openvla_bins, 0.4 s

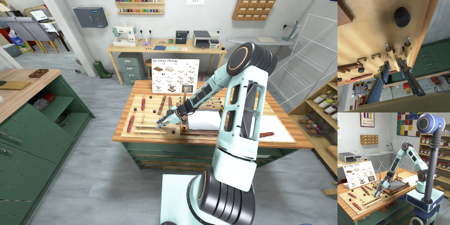R -70 83 801, -71 44 56, -4 76 -65, 32. Base. Camera 717, 0 -65 -76

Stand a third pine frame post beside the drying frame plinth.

116 135 136 128 128 128 58 128 128 128
